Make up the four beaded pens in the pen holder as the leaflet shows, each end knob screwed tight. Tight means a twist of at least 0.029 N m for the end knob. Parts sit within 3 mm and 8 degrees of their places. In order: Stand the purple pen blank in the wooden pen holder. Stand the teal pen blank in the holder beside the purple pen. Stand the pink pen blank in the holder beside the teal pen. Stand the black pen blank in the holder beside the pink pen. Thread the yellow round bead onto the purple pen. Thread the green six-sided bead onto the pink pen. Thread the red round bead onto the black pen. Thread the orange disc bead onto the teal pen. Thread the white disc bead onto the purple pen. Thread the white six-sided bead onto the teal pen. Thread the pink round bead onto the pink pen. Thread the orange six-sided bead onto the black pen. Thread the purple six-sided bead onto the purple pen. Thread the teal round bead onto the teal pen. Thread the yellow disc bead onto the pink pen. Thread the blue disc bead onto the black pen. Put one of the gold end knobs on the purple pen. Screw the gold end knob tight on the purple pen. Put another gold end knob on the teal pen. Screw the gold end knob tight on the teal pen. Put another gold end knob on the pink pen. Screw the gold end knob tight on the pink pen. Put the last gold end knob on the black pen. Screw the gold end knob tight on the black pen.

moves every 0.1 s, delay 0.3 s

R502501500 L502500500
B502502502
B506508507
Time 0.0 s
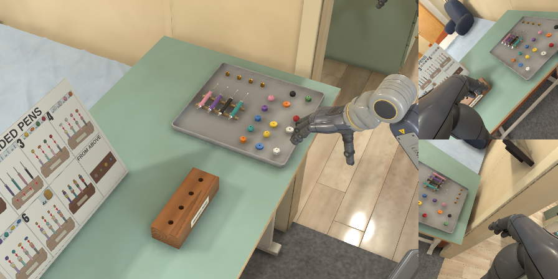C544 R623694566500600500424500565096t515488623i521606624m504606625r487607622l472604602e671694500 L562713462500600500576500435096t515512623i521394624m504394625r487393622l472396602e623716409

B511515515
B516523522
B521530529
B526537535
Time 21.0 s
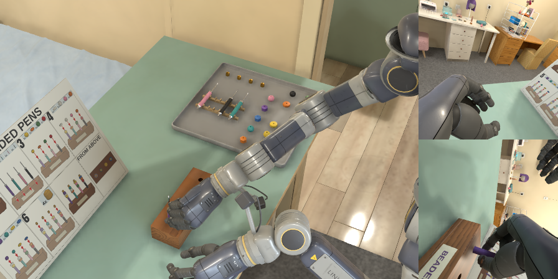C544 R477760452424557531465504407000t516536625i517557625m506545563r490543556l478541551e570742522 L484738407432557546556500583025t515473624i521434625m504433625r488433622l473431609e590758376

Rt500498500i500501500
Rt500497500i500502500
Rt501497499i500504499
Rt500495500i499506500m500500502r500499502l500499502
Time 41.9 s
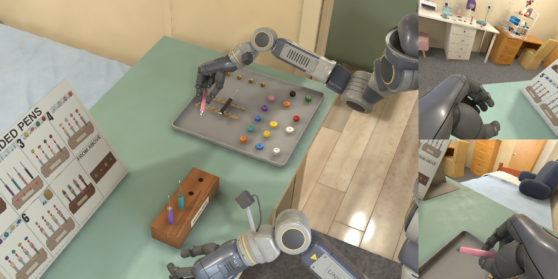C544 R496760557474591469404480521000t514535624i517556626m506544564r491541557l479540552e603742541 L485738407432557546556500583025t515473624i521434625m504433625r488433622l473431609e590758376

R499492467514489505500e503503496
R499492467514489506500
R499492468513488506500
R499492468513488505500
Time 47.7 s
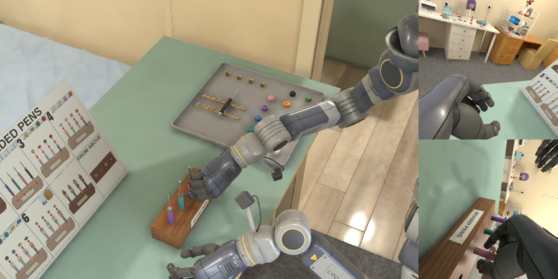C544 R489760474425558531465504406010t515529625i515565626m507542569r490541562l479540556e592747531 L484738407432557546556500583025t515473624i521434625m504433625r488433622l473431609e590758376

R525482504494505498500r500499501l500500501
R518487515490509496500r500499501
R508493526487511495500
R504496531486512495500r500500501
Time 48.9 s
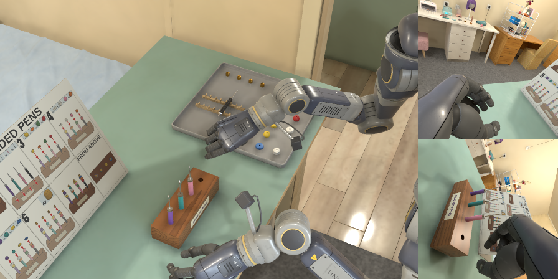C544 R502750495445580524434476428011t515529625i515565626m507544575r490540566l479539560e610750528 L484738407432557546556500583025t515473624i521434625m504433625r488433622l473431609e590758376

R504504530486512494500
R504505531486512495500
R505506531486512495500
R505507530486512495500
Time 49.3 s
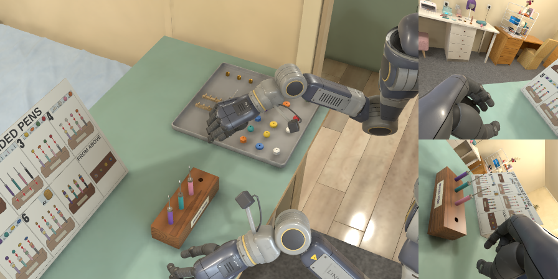C544 R505750508455588515421468447011t515529625i515565626m507544575r490540566l479539560e614751527 L485738407432557546556500583025t515473624i521434625m504433625r488433622l473431609e590758376

R505508530486511495500e503497506
R505509530486511494500
R504508530486512494500
R504508530486512495500
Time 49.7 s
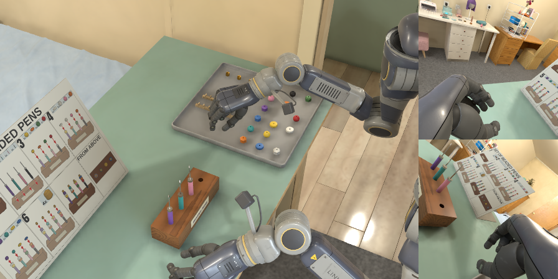C544 R506753521463593502411466470011t515529625i515565626m507544575r490540566l479539560e615751526 L484738407432557546556500583025t515473624i521434625m504433625r488433622l473431609e590758376

R505509530486512495500
R505509530486512495500
R505508530486512495500
R505509531486512495500e499492513
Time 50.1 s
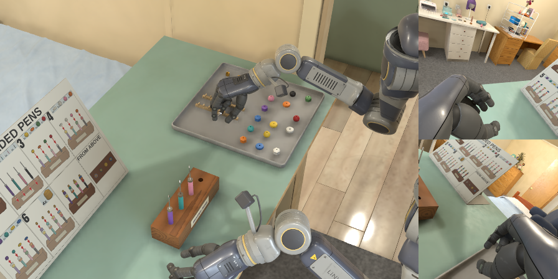C544 R508756534470595487405469493011t515529625i515565626m507544575r490540566l479539560e616750529 L484738407432557546556500583025t515473624i521434625m504433625r488433622l473431609e589758376

R505509530486511495500
R505509531487511495500
R505509530487512494500
R505509529486512494500
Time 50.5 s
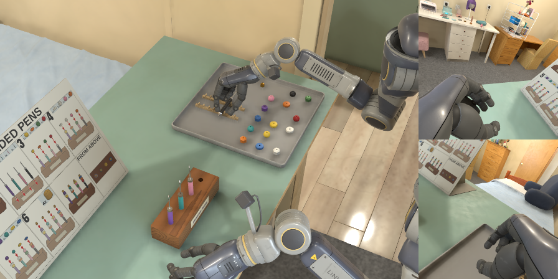C544 R510760547474592471404478516011t515529625i515565626m507544575r490540566l479539560e616748532 L484738407432557546556500583025t515473624i521434625m504433625r488433622l473431609e589758376

R505508528487511495500
R504507522490509497500
R504505515493507498500
R502502507
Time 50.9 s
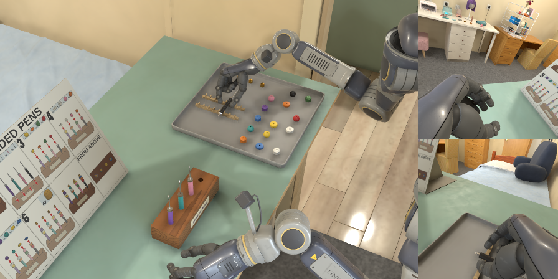C544 R512764560475587456407492536011t515529625i515565626m507544575r490540566l479539560e614745537 L484738407432557546556500583025t515473624i521434625m504433625r488433622l473431609e589758376

R501500501499501499500
hold
hold
hold
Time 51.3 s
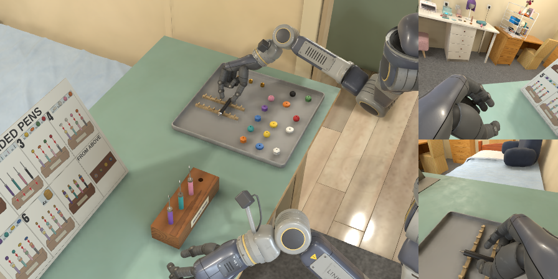C544 R514766567473582449411500546011t515529625i515565626m507544575r490540566l479539560e613743539 L484738407432557546556500583025t515473624i521434625m504433625r488433622l473431609e589758376

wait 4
R500508499
R499516499e500501498
R499518500e500501497
R500514500501501501500e500502497
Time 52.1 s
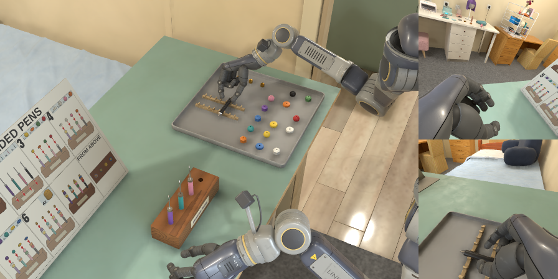C544 R514765567474582449411500546011t515529625i515565626m507544575r490540566l479539560e613743539 L484738407432557546556500583025t515473624i521434625m504433625r488433622l473431609e589758376

R500508499
hold
R501500499500500500500
Rt500505500i501493500
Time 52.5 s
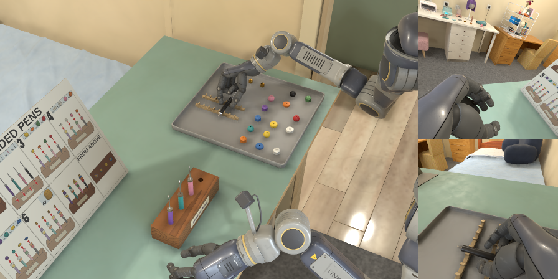C544 R513772567473582449411500547011t515529625i515565626m507544575r490540566l479539560e613744538 L484738407432557546556500583025t515473624i521434625m504433625r488433622l473431609e590758376

Rt500506500
Rt500506500i501492500
Rt500506499i501492499
Rt500502499i501496499
Rt500507498i501491497m500500499r500500499l500501499
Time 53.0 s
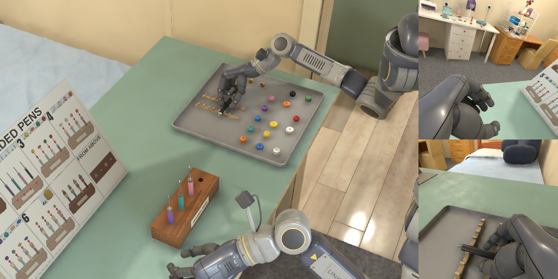C544 R513773567473582450412500547005t515532625i516560626m507544575r490540566l479539560e613744538 L484738407432557546556500583025t515473624i521434625m504433625r488433622l473431609e590758376

Rt501512496i502487495m500500497r500500497l500500497
Rt501515495i502484494l501500497
R501499499i503485494m500500497r500500497l501500497
R501490499t501515495i503484494m500500497r500500497l501501497
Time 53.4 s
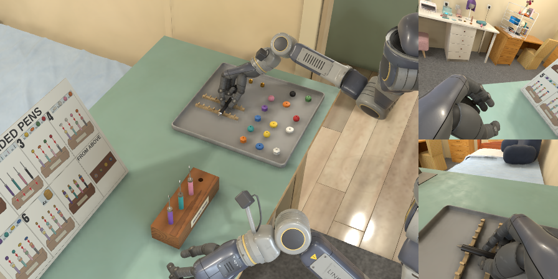C544 R513773567473582450412500547002t515534625i516557626m507544574r490540566l479539560e613744538 L484738407432557546556500583025t515473624i521434625m504433625r488433622l473431609e590758376

R501480497501499500500m500500497
R499479491504497502500m500500497r500500497l500500498
R497483485508493503500m500500497r500500497l500500498
R497487478511490504500
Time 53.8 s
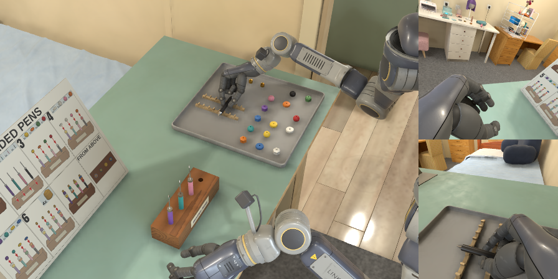C544 R513771567473582450412500547000t515535624i516556626m507544571r490540562l479539556e613744538 L484738407432557546556500583025t515473624i521434625m504433625r488433622l473431609e590758376

R496490474513489505500t503515495m500500497r499501497l500501498
R496492473514489506500
R496492474514489506500m500500497e504504494
R496492473514489506500i502485494r500501499l500501499
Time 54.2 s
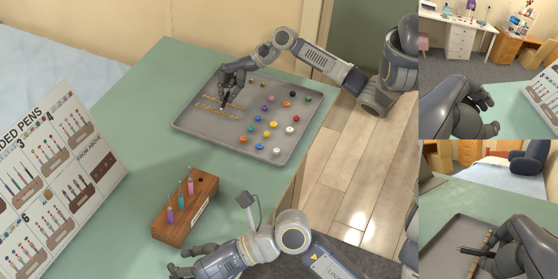C544 R512763562474586456408492538000t514535624i517556626m507544567r491540559l479540553e614744538 L485738407432557546556500583025t515473624i521434625m504433625r488433622l473431609e590758376

R496492473514488506500
R496492473514488505500
R496492474513489505500m500501499r500501499
R496493473513489506500
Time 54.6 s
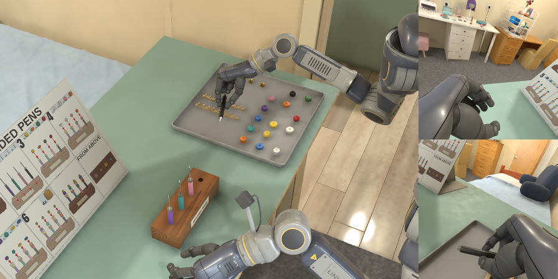C544 R509760551473592471404477519000t515535624i517556626m507544564r490541557l479541552e615747534 L484738407432557546556500583025t515473624i521434625m504433625r488433622l473431609e590758376

R496492473514488506500e501501498
R496492473514488506500e500500501
R497493474514489506500e499500500
R497493473514489505500
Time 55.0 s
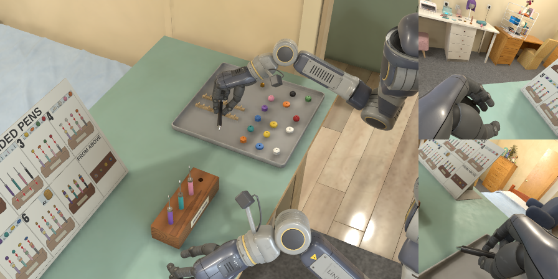C544 R507757542470594484405469499000t515535624i516556626m507545563r490542556l478541551e615749531 L484738407432557546556500583025t515473624i521434625m504433625r488433622l473431609e590758376

R497493474514489505500
R497493474514489506500
R497493474514488506500
R497494474514488506500
